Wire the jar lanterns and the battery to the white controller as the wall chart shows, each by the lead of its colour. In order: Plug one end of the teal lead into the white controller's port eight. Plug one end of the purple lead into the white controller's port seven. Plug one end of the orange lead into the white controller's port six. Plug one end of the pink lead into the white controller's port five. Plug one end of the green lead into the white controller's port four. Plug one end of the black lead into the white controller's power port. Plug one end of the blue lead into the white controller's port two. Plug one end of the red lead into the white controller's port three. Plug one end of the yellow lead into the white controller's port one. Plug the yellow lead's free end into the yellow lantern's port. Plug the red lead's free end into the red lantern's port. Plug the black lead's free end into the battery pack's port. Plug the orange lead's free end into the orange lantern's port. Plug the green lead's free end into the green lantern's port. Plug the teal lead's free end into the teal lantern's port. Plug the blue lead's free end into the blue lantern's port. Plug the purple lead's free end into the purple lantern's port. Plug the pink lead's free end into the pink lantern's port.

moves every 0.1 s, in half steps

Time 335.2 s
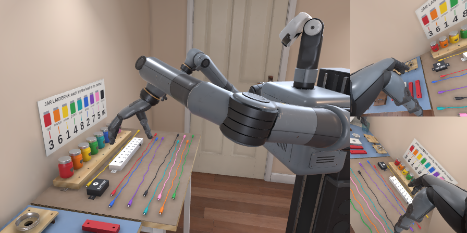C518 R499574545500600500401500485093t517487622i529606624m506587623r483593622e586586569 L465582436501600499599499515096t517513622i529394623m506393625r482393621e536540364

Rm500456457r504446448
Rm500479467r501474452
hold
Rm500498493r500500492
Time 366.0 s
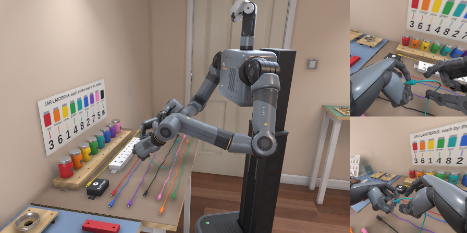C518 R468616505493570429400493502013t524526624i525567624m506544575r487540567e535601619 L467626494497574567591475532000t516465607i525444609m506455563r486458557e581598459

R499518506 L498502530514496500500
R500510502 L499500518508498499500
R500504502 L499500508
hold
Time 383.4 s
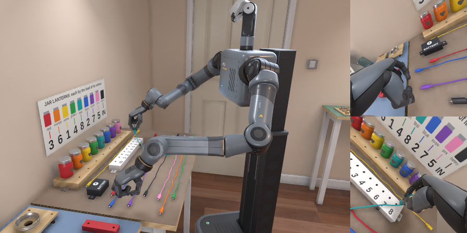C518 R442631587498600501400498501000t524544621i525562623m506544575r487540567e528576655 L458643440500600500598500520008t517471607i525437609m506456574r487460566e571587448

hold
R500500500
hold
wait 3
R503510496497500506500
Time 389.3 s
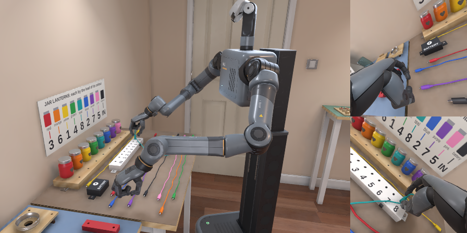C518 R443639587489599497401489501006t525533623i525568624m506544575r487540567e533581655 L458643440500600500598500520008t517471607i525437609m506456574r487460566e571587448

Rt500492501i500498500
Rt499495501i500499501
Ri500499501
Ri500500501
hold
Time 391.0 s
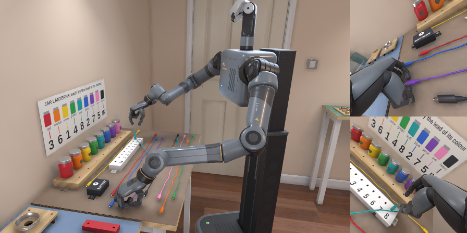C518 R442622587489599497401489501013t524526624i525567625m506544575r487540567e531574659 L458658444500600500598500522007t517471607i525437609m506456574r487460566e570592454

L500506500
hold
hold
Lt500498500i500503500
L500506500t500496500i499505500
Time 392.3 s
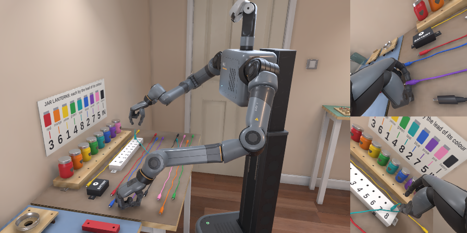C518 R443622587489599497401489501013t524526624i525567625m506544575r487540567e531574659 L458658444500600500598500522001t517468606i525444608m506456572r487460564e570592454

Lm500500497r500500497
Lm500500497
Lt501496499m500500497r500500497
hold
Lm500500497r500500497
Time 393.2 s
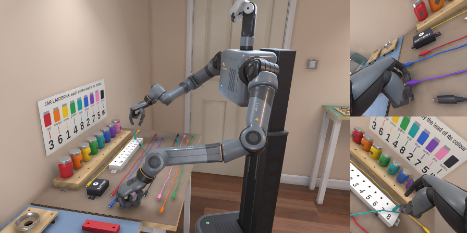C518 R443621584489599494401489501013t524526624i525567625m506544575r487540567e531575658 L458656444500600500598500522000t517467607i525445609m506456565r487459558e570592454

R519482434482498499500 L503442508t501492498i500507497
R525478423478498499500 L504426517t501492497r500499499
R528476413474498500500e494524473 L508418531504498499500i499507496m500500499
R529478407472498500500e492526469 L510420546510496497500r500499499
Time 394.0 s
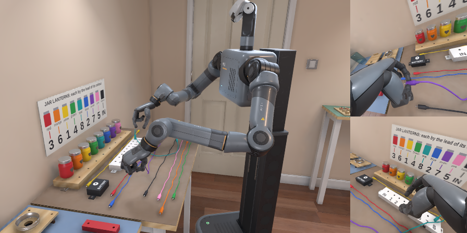C518 R455612545491590458400491502013t524526624i525567625m506544575r487540567e529587644 L461630463500597524596493527000t516466607i525445609m506455563r486458556e574591451

R528486403472498500500e499532451 L513480568537490497500
R528488405472498500500 L514486573535492497500
R530492405472498500500 L514490573535492497500
R530494405472498500500 L514494571535490497500
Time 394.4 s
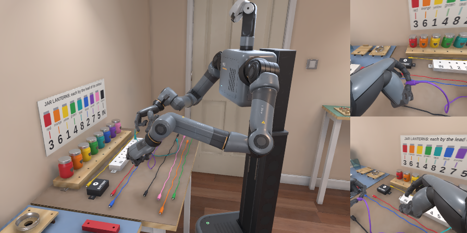C518 R461609524492580440400492503013t524526624i525567625m506544575r487540567e530595632 L464626480499588548594484531000t516466607i525445609m506455563r486458556e576596456

R529500409474498500500e514528443 L514498571535490497500
R526508419478498499500 L513500568533492499500
R521520434484498500500 L510502558528494500500
R517528452 L510502546522494499500
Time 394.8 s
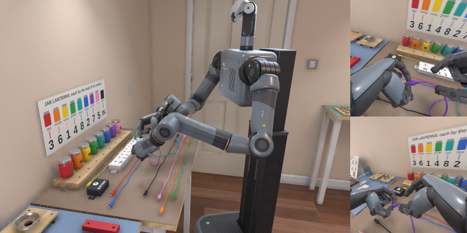C518 R466612507493571429400493502013t524526624i525567625m506544575r487540567e533600621 L467626494496575566591476532000t516466607i525445609m506455563r486458556e580600463

R512530473 L506500531514496498500
R505528493 L503500519508498499500
R502520502 L501500508504500501500
R499510504
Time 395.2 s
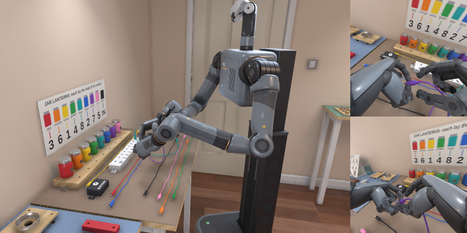C518 R468617505493570429400493502013t524526624i525567625m506544575r487540567e535602618 L467626497496571570591473532000t516466607i525445609m506455563r486458556e581602465

hold
hold
hold
hold
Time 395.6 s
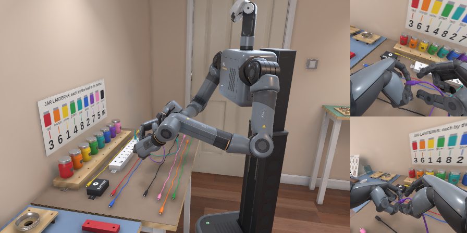C518 R467617505493570429400493502013t524526624i525567625m506544575r487540567e536602618 L467626497496571570591473532000t516466607i525445609m506455563r486458556e581602465

hold
hold
R501504496498502502500
R501508490496502501500
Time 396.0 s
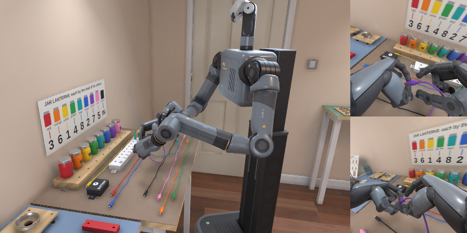C518 R467618505492570429400492503013t524526624i525567625m506544575r487540567e536602618 L467626497496571570591474532000t516466607i525445609m506455563r486458556e581602465

R501508490496502501500
R499506492497502504500
R499504496
hold
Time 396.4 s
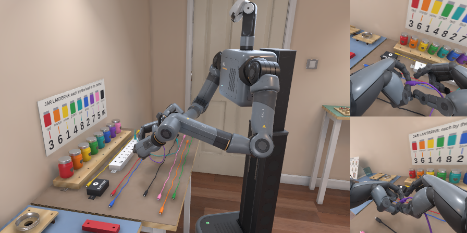C518 R467619503490568428401491504013t524526624i525567625m506544575r487540567e538603616 L467626497496571570591474532000t516466607i525445609m506455563r486458556e581602465

hold
Rt500506500i500497500
Rt500511498i499494498 Lt504493497
Rt500511498
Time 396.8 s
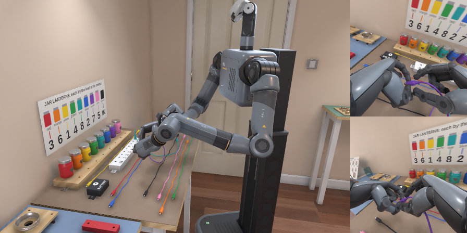C518 R467619503490568428401491504004t523533623i525563624m506544575r487540567e538603616 L467626497496571570591474532000t516466607i525445609m506455563r486458556e581602465

Rt501511497i500494498
Rt501509498i499494498
Rt501508498
Rt501508498i499494498
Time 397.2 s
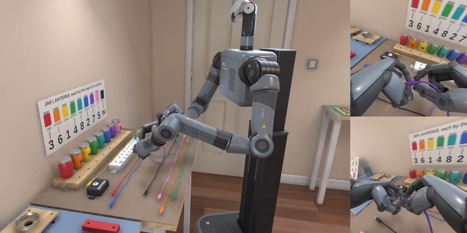C518 R467619503490568428401490504000t524540622i525560623m506544575r487540567e538603616 L467626497496571570591474532000t517466607i525445609m506455563r486458556e581602465

Rt501508498
Rt501509497
Rt502510496
Rt502511496
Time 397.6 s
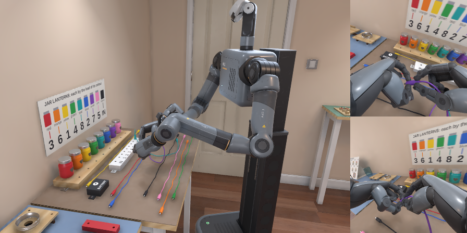C518 R467619503490568428401491504000t524542622i525560623m506544575r487540567e538603616 L467626497496571570591474532000t517466607i525445609m506455563r486458556e581602465

hold
hold
hold
Lt502495498i500506497
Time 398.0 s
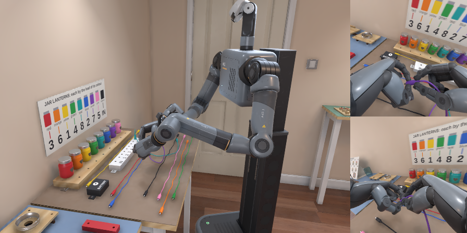C518 R467619503490568428401490504000t525543622i525561623m506544575r487540567e538603616 L467626497496571570591473532000t517466607i525445609m506455563r486458556e581602465

Lt501498499i500502499
Lt500501500i500499500
Lt500501500i500499500
Lt500502500i500498500
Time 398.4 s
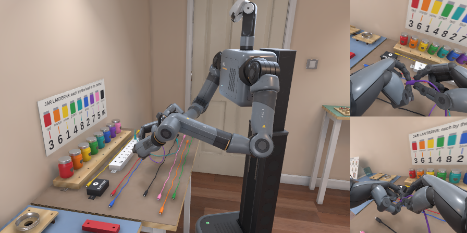C518 R467619503490568428401491504000t525543622i525561623m506544575r487540567e538603616 L467626497496571570591473532002t517467607i525443609m506455563r486458556e581602465

Lt500503500
Lt500505500i500494499m500500502r500501502
Lt500504500i500494499m500500506r500501505
Lt500501501m500502507r500501505
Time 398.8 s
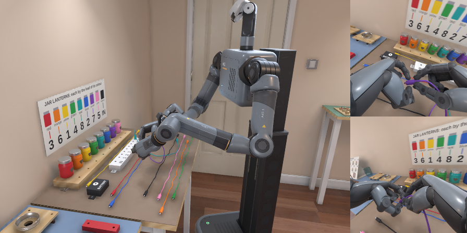C518 R467619503490568428401490504000t525543622i525562623m506544575r487540567e538603616 L467626497496571570591474532009t517472607i525437608m506456567r487459560e581602465

Li500498500m500501507r500501506
Lm500500506r500501505
Li500501501r500501505
hold
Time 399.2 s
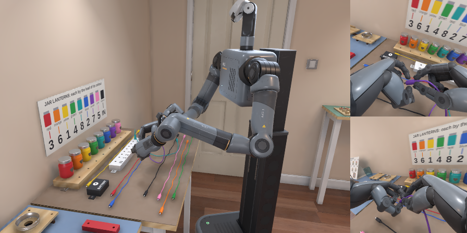C518 R467619503490568428401490504000t525543622i525562623m506544575r487540567e538603616 L467626497496571570591474532008t517471608i526436609m506456574r487460565e581602465

Lm500500501
L500500498m500500501
L503496482
L505492462
L508488441498500500500
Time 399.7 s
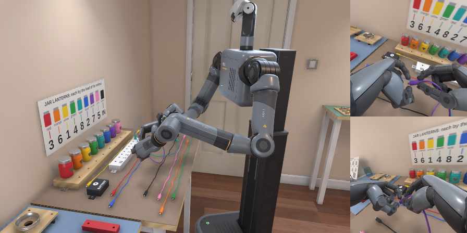C518 R467619503490568428401490504000t525543622i525562623m506544575r487540567e538603616 L468625494496571570591474532007t517471608i525437609m506456575r487460567e582601464

R500498502 L513488423494502499500
R496490514504500499500e484490514 L521490412482506501500
R490480531510500497500 L523494406469510502500
R481474552518500499500 L528500405465510501500
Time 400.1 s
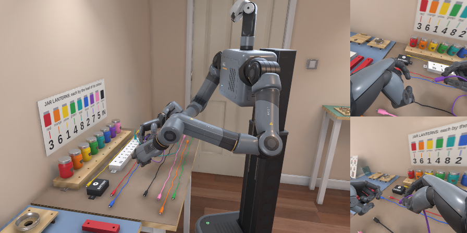C518 R466617506491571430400491504000t525543622i525562623m506544575r487540567e535601619 L472624475498579561592478532007t517471608i525437609m506456575r487460567e585596456

R474476569524502499500 L529506407465510503500
R468478582527502498500 L531510407463512503500
R465482592529500496500e466462554 L533516408464512501500
R462488596533500497500e466458556 L535522410465510501500
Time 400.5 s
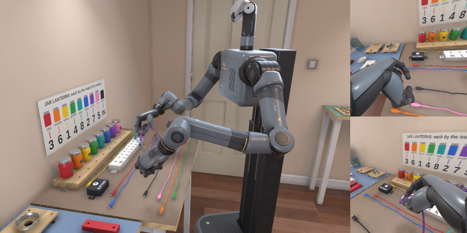C518 R460613524491583445400492503000t525543622i525562623m506544575r487540567e529595629 L479626454501593538595488528007t517471608i525437609m506456575r487460567e591590448

R464494596533502497500e473460551 L535530412465510503500e538474477
R464498596531502498500e481462548 L534536420465510503500
R464502594531500498500e486462544 L532542430467510501500
R464508594531500496500e488462541 L526546447473508502500
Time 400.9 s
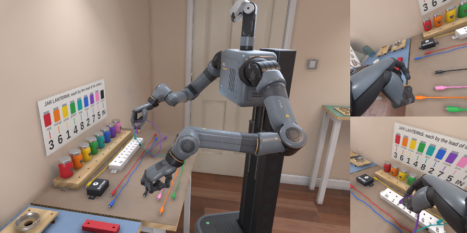C518 R452612545492594466400492502000t525543622i525562623m506544575r487540567e525587639 L486634435501599514597496523007t517471608i525437609m506456575r487460567e598586445

R464514594531502496500 L517544464477506503500
R462522594531502496500 L509538481484504502500
R465528588531500496500 L503528494490502501500
R471536577529500498500
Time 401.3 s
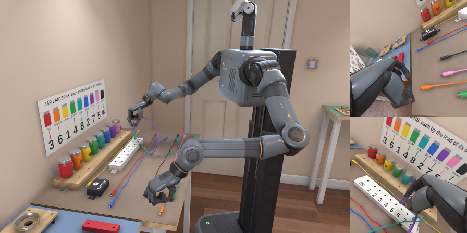C518 R444617566495599488400495501000t525543622i525562623m506544575r487540567e523581646 L488642430500600501598499520007t517471608i525437609m506456575r487460567e601587446

R477540563524502499500 L500504500498500500500
R483544548516502500500e503492510
R487546535
R493540519
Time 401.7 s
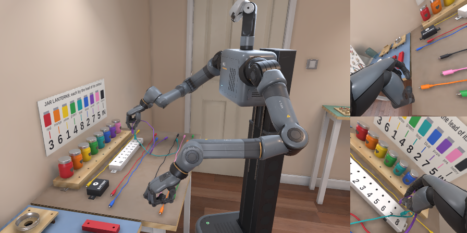C518 R440626577495600500400495502000t525543622i525562623m506544575r487540567e524579649 L488643430500600500598500520007t517471608i525437609m506456575r487460567e600587446

R499530510500500500500
R500516502
R500506500
hold
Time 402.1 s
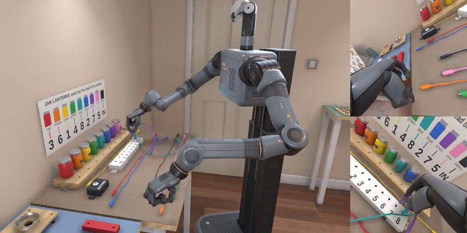C518 R440631578495600500400495502000t525543622i525562623m506544575r487540567e525580649 L488643430500600500598500520007t517471608i525437609m506456575r487460567e600587446

hold
R500500500
hold
hold
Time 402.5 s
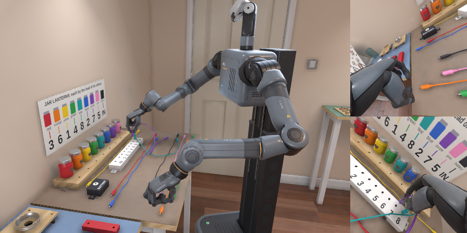C518 R440631578495600500400495502000t525543622i525562623m506544575r487540567e525580649 L488643430500600500598500520007t517471608i525437609m506456575r487460567e600587446

hold
R505508497
R509514495502500502500
R508518497
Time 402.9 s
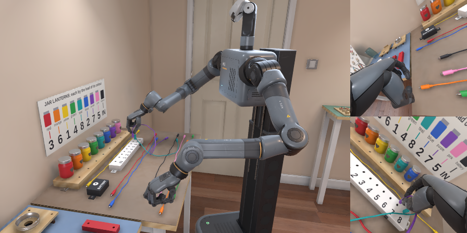C518 R440632578494600500400494502000t525543622i525562623m506544575r487540567e526581648 L488643430500600500598500520007t517471608i525437609m506456575r487460567e600587446

R504516499502500502500
R500514502
R497510504
R495508503
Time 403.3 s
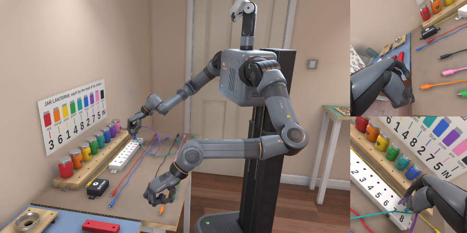C518 R441635578493600501400493502000t525543622i525562623m506544575r487540567e526582648 L488643430500600500598500520007t517471608i525437609m506456575r487460567e600587446

R496508501
R498506502
R500506502
R499508504
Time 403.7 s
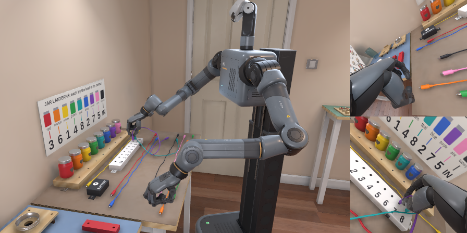C518 R440637578493600501400493502000t525543622i525562623m506544575r487540567e526582647 L488643430500600500598500520007t517471608i525437609m506456575r487460567e600587446

R502512502
R502514502
R502516502500500500500
hold
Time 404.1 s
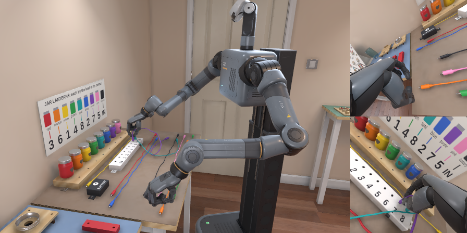C518 R440638579492600501400492502000t525544621i525562624m506544575r487540567e527583647 L489643430500600500598500520007t517471608i525437609m506456575r487460567e600587446

R502512500t500509497
hold
Rt499509497
hold
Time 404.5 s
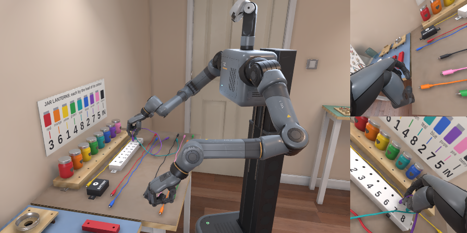C518 R440638579492600501400492502000t525545621i525563624m506544575r487540567e527583647 L489643430500600500598500520007t517471608i525437609m506456575r487460567e600587446

hold
R502512502i499491497
R504516503
R504520503
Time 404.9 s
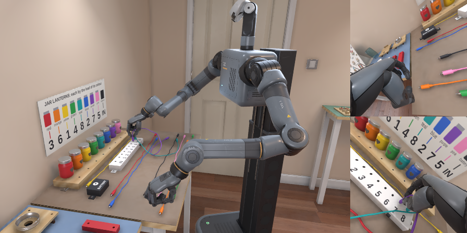C518 R440638579492600501400492502000t524545621i525563624m506544575r487540567e527583647 L489643430500600500598500520007t517471608i525437609m506456575r487460567e600587446

R504524503
R502526502
R502528502
hold
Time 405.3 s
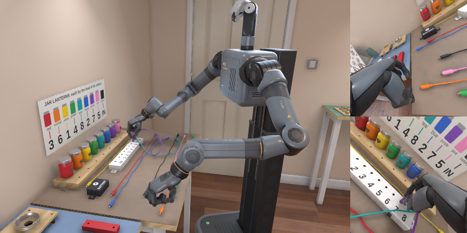C518 R440639578492600501400492502000t524545621i525563624m506544575r487540566e528584647 L489643430500600500598500520007t517471608i525437609m506456575r487460567e600587446

R501518504t503508497
R501508504t504507497
R501502504t504505498
R500502502
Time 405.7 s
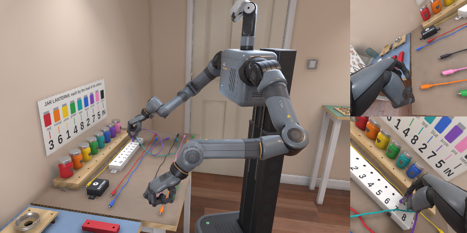C518 R441639579492600501400492502000t525545621i525563624m506544575r487540566e528584647 L489643430500600500598500520007t517471608i525437609m506456575r487460567e600587446

Rt502506498
Rt500506497
hold
Rt498498501i500498499
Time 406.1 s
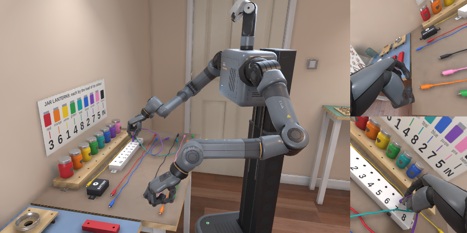C518 R441639579493600501400493502000t525544621i525563623m506544575r487540566e528584647 L489643430500600500598500520007t517471608i525437609m506456575r487460567e600587446

Rt500493501i500503500
R502502502t502492502
Rt504493501
Rt501492501i500503500
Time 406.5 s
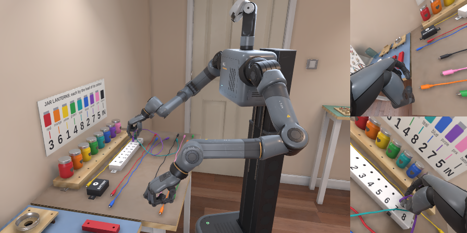C518 R441639579493600501400493502001t526537623i525565623m506544575r487540566e528584647 L488643430500600500598500520007t517471608i525437609m506456575r487460567e600587446

Rt499494500
Rt497494500i500503499
Rt497494500i500501500
Rt498495501i500499501
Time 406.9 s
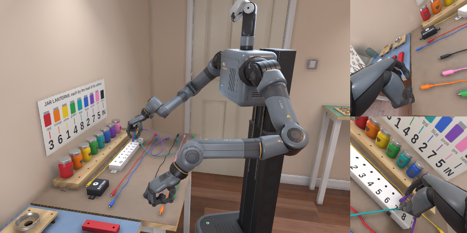C518 R441640579493600501400493502010t525530623i525568623m506544575r487540566e528584647 L488643430500600500598500520007t517471608i525437609m506456575r487460567e600587446

Ri500497501
hold
Rt500499500i500500501
Ri500500501
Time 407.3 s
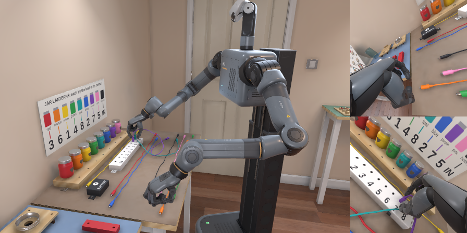C518 R441639579493600501400493502012t524526624i525566624m506544575r487540566e528584647 L488643430500600500598500520007t517471608i525437609m506456575r487460567e600587446

hold
R500488500e493492505 L501514506
R500472500 L502532514
R500452500 L501542518
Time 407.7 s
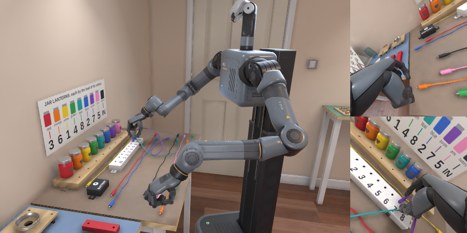C518 R441637579493600501400493502013t524526624i525566625m506544575r487540566e527582648 L489646431501600500598499519007t517471608i525437609m506456575r487460567e600588447

R500436500 L500542516500500502500
R500436500 L500536512
R500444500 L501530506
R500464500 L499522504
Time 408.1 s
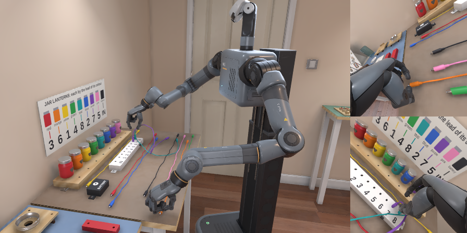C518 R441624579493600501400493502013t524526624i525566625m506544575r487540566e525579650 L489654434500600500598500519007t517471608i525437609m506456575r487460567e600592451

R500486500 L500518502
L500514500
L500512498
L500510500
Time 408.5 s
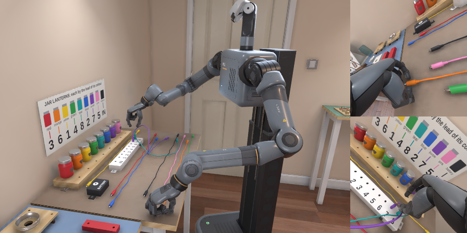C518 R441622579493600501400493502013t524526624i525566625m506544575r487540566e525578650 L489657434500600500598500519007t517471608i525437609m506456575r487460567e599593452

L500506500
L502506500
R498500500 Lt501500500
hold
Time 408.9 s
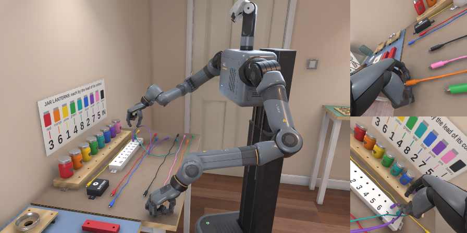C518 R441622579493600501400493502013t524526624i525566625m506544575r487540566e525578650 L489658434499600500598501519007t517470607i525437609m506456575r487460567e599593452

hold
Li500499500
Lt500497500i500504500
Lt500496500i500505500
